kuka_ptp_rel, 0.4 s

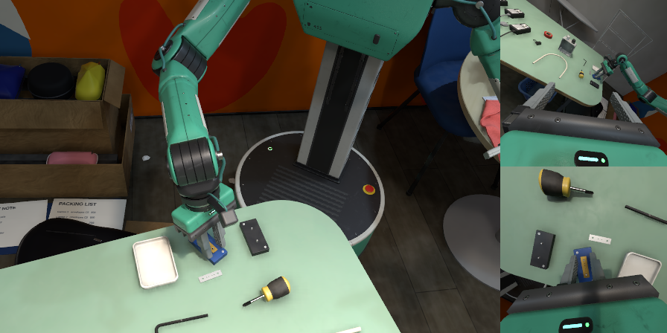R joints 62 9 -48 63 -123 92 -33, 745 -36 26, 8 26 -96, 95 -31 -1, 24. L joints 16 46 24 118 -89 81 1, 541 393 259, 65 -66 -38, -54 -75 37, 110. Torso joints 607. Camera 1179 173 828, -61 -22 -76, -43 90 9

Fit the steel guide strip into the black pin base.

R: PTP_REL {A1 1.11, A2 0.09, A3 0.33, A4 0.93, A5 0.01, A6 1.32, A7 3.24}
R: GRIP(24.8)
